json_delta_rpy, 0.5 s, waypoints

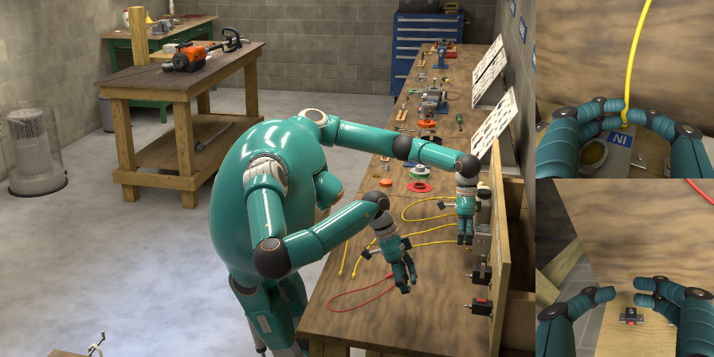R 437 -346 105, 42 -10 -90, 2 99 -10, 21, tips 0 -20 129, 12 18 130, -12 18 130. L 564 -10 69, 4 -24 -97, -3 97 -24, 2, tips 0 10 129, 12 -7 131, -12 -10 130. Base. Camera 520 -1679 954, -30 88 -38, 95 31 -3

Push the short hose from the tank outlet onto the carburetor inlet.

{"right": {"position": {"x": 1.4, "y": -0.1, "z": -0.7}, "rotation": {"roll": 0.0, "pitch": 0.1, "yaw": 0.0}, "grip": 0.17, "thumb": {"thumb_x": 0.0, "thumb_y": -0.2, "thumb_z": 0.1}, "index": {"index_x": 0.0, "index_y": 0.3, "index_z": 0.1}, "middle": {"middle_x": 0.0, "middle_y": 0.3, "middle_z": 0.1}}, "left": {"position": {"x": -0.1, "y": 0.0, "z": 0.0}, "rotation": {"roll": -0.1, "pitch": 0.2, "yaw": 0.4}, "grip": 0.00, "thumb": {"thumb_x": 0.0, "thumb_y": -7.0, "thumb_z": -5.0}, "index": {"index_x": 0.0, "index_y": 6.1, "index_z": -5.1}, "middle": {"middle_x": 0.0, "middle_y": 5.4, "middle_z": -3.4}}}
